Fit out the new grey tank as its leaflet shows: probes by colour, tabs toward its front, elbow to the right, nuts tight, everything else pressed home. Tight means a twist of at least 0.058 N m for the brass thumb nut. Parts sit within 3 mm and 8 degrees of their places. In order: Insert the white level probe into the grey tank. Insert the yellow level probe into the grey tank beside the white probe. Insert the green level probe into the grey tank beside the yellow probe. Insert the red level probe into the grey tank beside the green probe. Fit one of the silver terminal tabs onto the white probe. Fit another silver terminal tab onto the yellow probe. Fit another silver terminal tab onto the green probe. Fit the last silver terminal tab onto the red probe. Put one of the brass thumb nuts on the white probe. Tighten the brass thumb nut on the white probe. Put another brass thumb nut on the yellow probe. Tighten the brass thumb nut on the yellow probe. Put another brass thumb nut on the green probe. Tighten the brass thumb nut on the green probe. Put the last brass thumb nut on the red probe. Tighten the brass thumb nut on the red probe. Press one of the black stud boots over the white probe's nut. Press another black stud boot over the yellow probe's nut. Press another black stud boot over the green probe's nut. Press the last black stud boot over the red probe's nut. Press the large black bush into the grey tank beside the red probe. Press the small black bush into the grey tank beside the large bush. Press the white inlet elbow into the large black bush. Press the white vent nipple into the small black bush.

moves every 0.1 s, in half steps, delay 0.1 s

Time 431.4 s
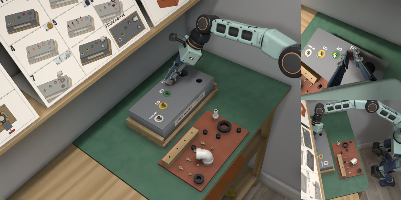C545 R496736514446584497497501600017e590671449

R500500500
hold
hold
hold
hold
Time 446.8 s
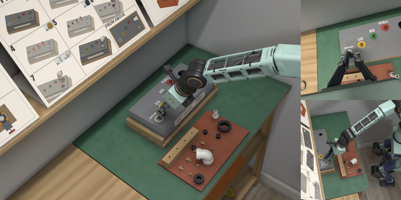C545 R485730465459585533563500578015e588640407

R494508502
R500514500
R500512500
hold
hold
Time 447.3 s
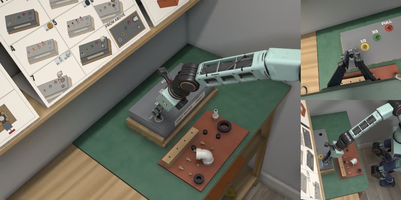C545 R482732466459585534565501576015e585642407

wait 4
R501500502500502500500
R503502501
R502504499
R500506500
R500508500
R500510500
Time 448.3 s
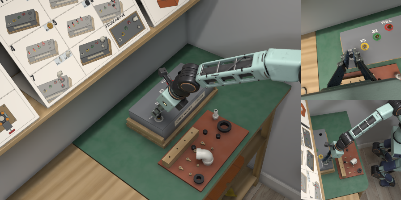C545 R482733466459585534565501576015e584642407

R500508500
hold
R501502502
hold
hold
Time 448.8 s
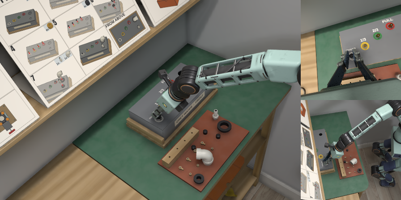C545 R482734466460585534565501576015e584642407

hold
R500502500
R500506500
R500510500
R500516500
R500520500
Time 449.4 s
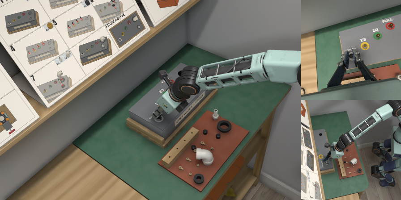C545 R482735466459584534565501576015e584642407

hold
R500520500
hold
R500516500
R500510500
R500506500
R500502500
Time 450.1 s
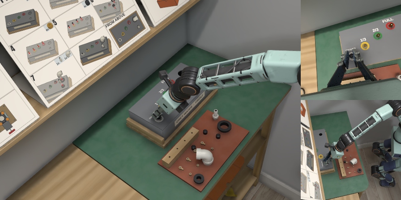C545 R482735466459585534565501576015e584642407

R500498500
R500496500
hold
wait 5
R500500500500500500511
hold
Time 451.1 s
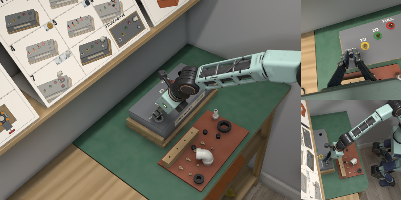C545 R482735466460585534565501576015e584642407

hold
R502502499
hold
hold
hold
R500488500
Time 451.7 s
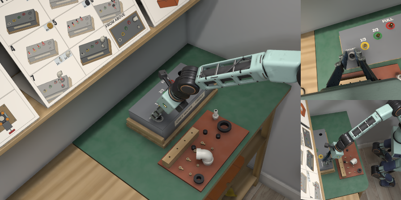C545 R482735466460585534565501576026e584642407

R502478499500498500500
R510478498502494499500
R523484497500486500497
R546492496498472501500
R572498496500458500500
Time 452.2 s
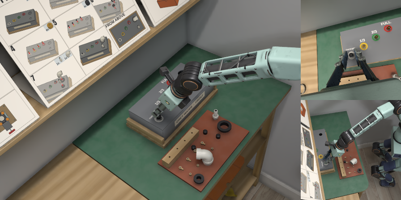C545 R484731465458585532561500579026e588640407

R584500493500450500500e582474520
R586500493499446498500e578480522
R588510492497444499500e578490531
R592522492497442499500
R589536491498444501500
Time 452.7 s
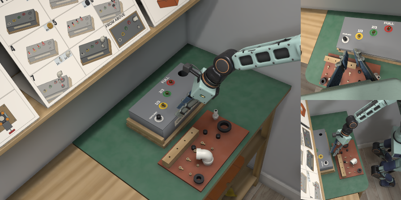C545 R506731464448585510520500598024e609634413

R579558493498450501500
R562576494498460501500
R537578495497476499500
R516566498499490498500
R504542498
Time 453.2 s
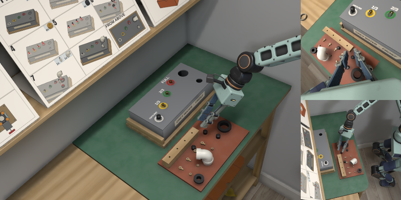C545 R524746462447584489480500598023e621640427

R502520499
R502508499500500500500
hold
hold
hold
